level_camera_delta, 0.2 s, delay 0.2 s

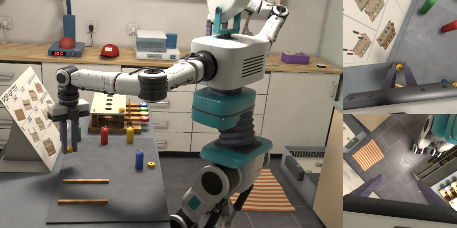R 253 382 2083, 0 100 0, -63 0 -78, 128. L -309 616 1258, 0 100 0, 79 0 62, 25. Base. Camera 693, 2 35 94, 100 -7 0

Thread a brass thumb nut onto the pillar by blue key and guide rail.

R500500500500500500500 L499473617500457499476
